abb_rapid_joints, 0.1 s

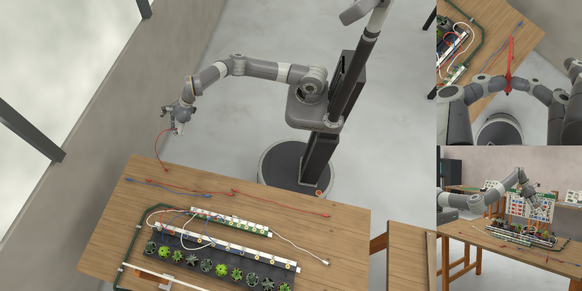R joints 10 91 119 89 105 -116 -13, 683 374 435, 45 29 -85, 54 -84 0, 5, tips 0 -16 158, 30 96 176, 0 12 161, -30 95 176. Torso joints 904. Base. Camera 205 1032 1547, 19 -47 -86, -97 -22 -9
MoveAbsJ [10.4,90.9,118.6,88.9,104.6,-115.6,-13.0], vmax, fine, tool0;
g_MoveTo 4.9;
Set_thumb [0.0,-16.3,158.3];
Set_index [30.3,95.7,175.7];
Set_middle [0.0,11.9,160.5];
Set_ring [-30.3,95.4,175.8];
Set_torso [903.7];
Set_base [0.0,0.0,0.0];

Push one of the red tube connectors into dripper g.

MoveAbsJ [10.4,90.9,118.5,88.9,104.5,-115.5,-12.9], vmax, fine, tool0;
g_MoveTo 0.0;
Set_thumb [0.0,0.7,147.1];
Set_index [30.3,95.7,175.4];
Set_middle [0.0,-13.6,143.1];
